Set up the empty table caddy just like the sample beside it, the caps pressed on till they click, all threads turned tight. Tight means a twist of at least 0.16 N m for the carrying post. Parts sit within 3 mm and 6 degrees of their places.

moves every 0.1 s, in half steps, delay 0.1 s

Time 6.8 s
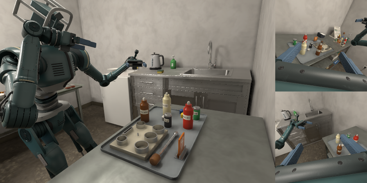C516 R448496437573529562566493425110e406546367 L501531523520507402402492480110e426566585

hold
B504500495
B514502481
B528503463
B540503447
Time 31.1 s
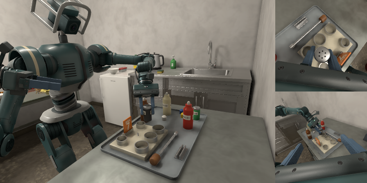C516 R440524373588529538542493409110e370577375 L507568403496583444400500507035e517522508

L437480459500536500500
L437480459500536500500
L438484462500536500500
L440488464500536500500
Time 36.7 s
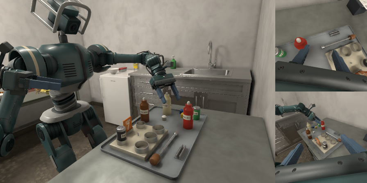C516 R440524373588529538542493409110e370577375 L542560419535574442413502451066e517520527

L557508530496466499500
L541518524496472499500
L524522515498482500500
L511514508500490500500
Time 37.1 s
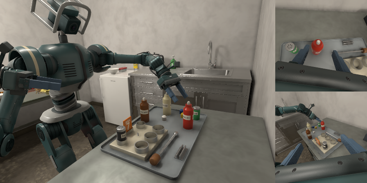C516 R440524373588529538542493409110e370577375 L552562425547572449426500432066e517522528

L502508500
hold
hold
hold
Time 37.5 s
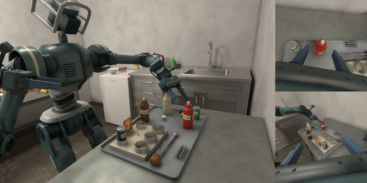C516 R440524373588529538542493409110e370577375 L553564426548572451428501430066e517523527

L504508497
L509520489
L516536482
L522546475
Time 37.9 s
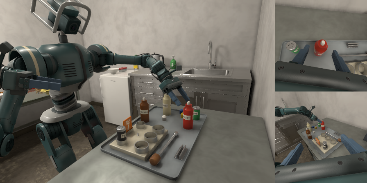C516 R440524373588529538542493409110e370577375 L555568424548572450428501431066e517524525

L526552473
L525550475
L519540480
L512526487
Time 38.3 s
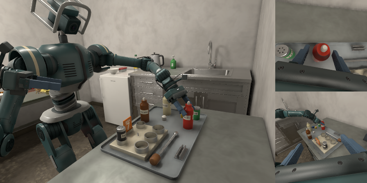C516 R440524373588529538542493409110e370577375 L560578419548572450428501431066e517529518

L507514495
hold
hold
hold
L500498500500500500478
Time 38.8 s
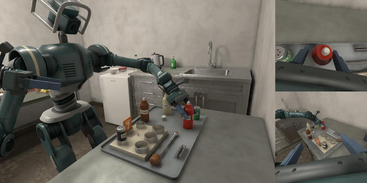C516 R440524373588529538542493409110e370577375 L561580418548572451428501431066e516530517

hold
L500500500
hold
hold
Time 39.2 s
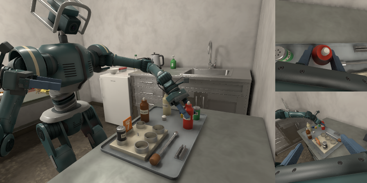C516 R440524373588529538542493409110e370577375 L561579418548572451428501431045e516530517

L500500500500500500497
hold
L500500500500500500496
L500500500500500500509
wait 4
L500490500500500500507e502490500
L500474500500502500500e504480503
L498444498500504500500
L491428493500508500500
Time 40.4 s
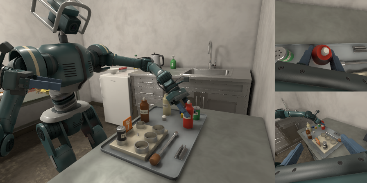C516 R440524373588529538542493409110e370576375 L561576418548572450427501431045e517527518

L467434473500518500500
L440456454500530500500
L423476439500536500500
L418488437500538500500
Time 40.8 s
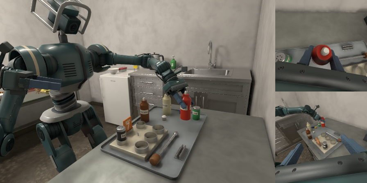C516 R440524373588529538542493409110e370577375 L554565413541572445420501441045e517523517

L418494437500536500500e499496462
L418496437500536500500e498496457
L418496437500536500500e496498455
L417496439500536500500e494500453
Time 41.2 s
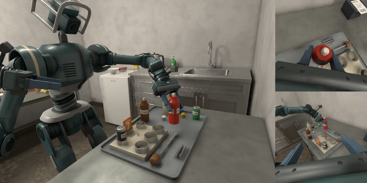C516 R440524373588529538542493409110e370576375 L537563399525573436407501464045e517522509

L415496438500536500500e492500453
L415496438500536502500
L417498439500536502500
L419500441500536500500
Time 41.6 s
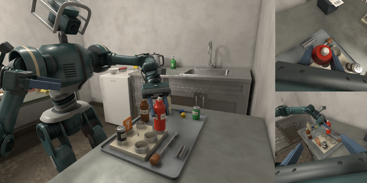C516 R440524373588529538542493409110e370577375 L520563386508573432401501490045e516523498

L426506448500534500500
L435512455500530500500
L457520472500520500500
L479520487498510500500
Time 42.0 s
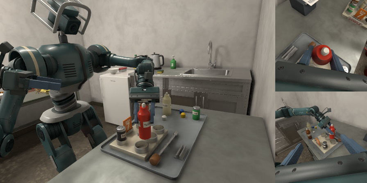C516 R440524373588529538542493409110e370577374 L504564374490573432401500514045e511525487

L494514497
hold
hold
hold
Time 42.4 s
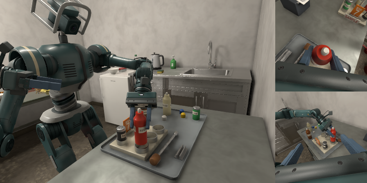C516 R440524373588529538542493409110e370577375 L501567373487572432402501519045e510527485

L502504500
L502512500
L500518500
L500520502
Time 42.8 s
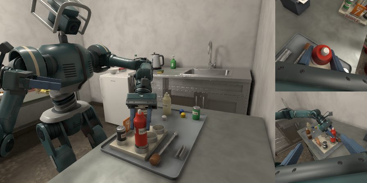C516 R440524373588529538542493409110e370577375 L501569373487572432402501519045e510528485

L502524502
L502526500
L500520500
L498510500
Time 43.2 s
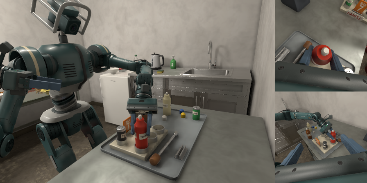C516 R440524373588529538542493409110e370577375 L501574373488572432402501519045e510530485

hold
L500500500
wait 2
L500500500500502500521
hold
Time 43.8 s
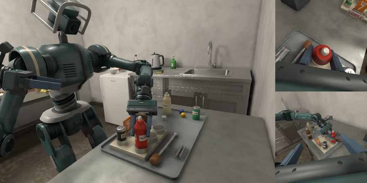C516 R440524373588529538542493409110e370577375 L501575373488572432402501519045e509531485

L500500500500500500500
hold
hold
hold
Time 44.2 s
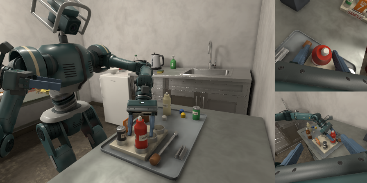C516 R440524373588529538542493409110e370577375 L501575373487572432402501519066e509531485

L500500502
L501490508
L504478517
L506460529
L507448539
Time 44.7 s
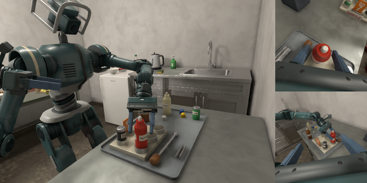C516 R440524373588529538542493409110e370577375 L502570376487572432402501519066e511529488

L512442548500498500500
L517446557500494500500
L524462576500486500500
L534478593502476500500
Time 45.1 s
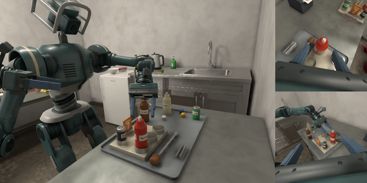C516 R440524373588529538542493409110e370577375 L505560388491572431401501514066e516524501

L541490604502470500500e513480599
L545494605502468500500e507482604
L542494606502470500500
L542496606504470503500
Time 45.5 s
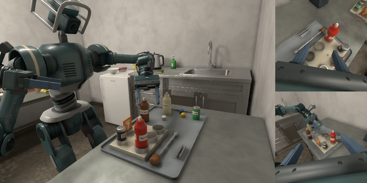C516 R440524373588529538542493410110e370576375 L513558408505573431400501494066e518521517

L542494606502468502500
L542496606502468500500
L544494609502468500500
L544494609502468500500e465482594
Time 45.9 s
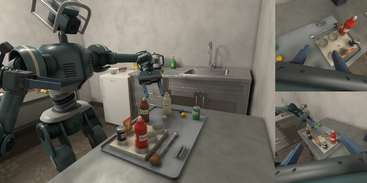C516 R440524373588529538542493410110e370577375 L522556430519573435404500472066e515520539

Re500500500 L542494606502468500500
L542496606504468501500
L542506606504468501500
L537522600502470500500
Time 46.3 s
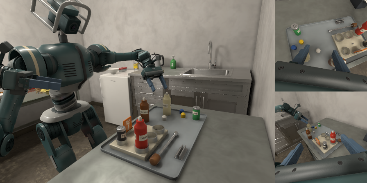C516 R440524373588529538542493410110e370577375 L532556456535575444415501448066e503516562

L527536572502476500500
L517546541502484500500
L508536515500492500500
L503518504500496500500
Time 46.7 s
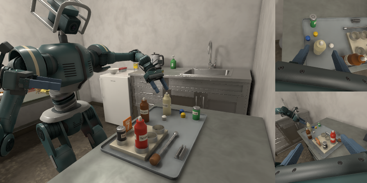C516 R440524373588529538542493409110e370577375 L536563467542575449422501437066e498517568

hold
hold
hold
L503506494
L505516491
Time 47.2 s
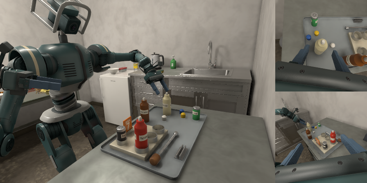C516 R440524373588529538542493409110e370577375 L536564467543575449423501436066e498517568

L512530485
L517538480
L520546474
L520546474
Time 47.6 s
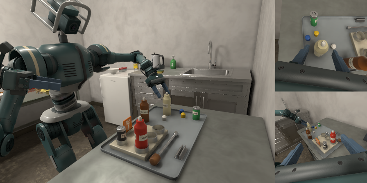C516 R440524373588529538542493409110e370577375 L538570464542575449423501437066e501519565

L517542478500500502500
L515532482
L509520489
L505510495
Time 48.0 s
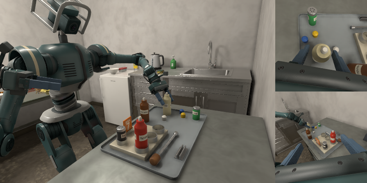C516 R440524373588529538542493409110e370577375 L542579459542575449423500437066e505523559

hold
hold
hold
L500500500500500500478
hold
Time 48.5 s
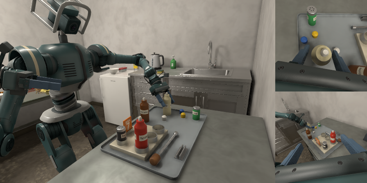C516 R440524373588529538542493409110e370577375 L542580458542575449423500437066e505524558

hold
hold
hold
hold
